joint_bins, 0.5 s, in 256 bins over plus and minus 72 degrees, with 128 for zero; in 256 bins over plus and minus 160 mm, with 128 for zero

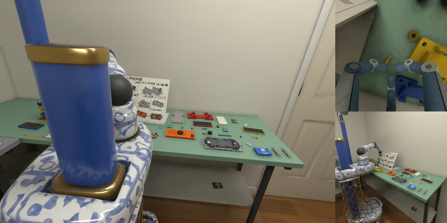R joints -28 70 13 51 -15 60 -42, 582 339 24, 0 -1 -100, 14 99 -1, 21, tips 0 -19 133, 16 9 133, -16 9 132. Torso joints 589. Base. Camera -492 -219 504, 92 6 -40, 8 -100 5

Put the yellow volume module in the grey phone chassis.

128 128 128 129 128 126 128 39 128 128 128 128 128 128 128 128 128 128 128 128 128
